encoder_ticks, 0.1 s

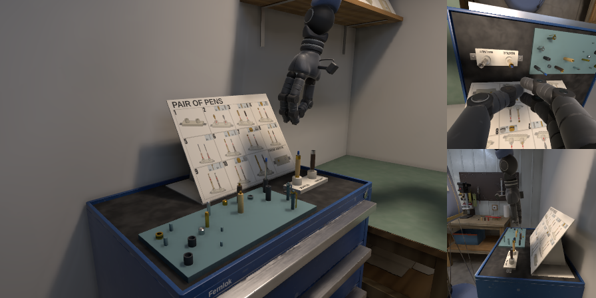R joints 122 64 -117 123 -69 11 69, 656 -340 212, 14 20 -97, 14 96 22, 0, tips 0 -8 176, 15 7 177, -15 8 178. Torso joints 820. Base. Camera 304 400 312, 62 -75 -23, -77 -63 -2
3434,2775,712,3450,1259,2172,2831,0,0,-8,176,15,7,177,-15,8,178,820,0,0,2048

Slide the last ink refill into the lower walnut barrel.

3417,2745,706,3445,1283,2163,2854,7,0,-18,177,15,17,178,-15,17,178,821,0,0,2048
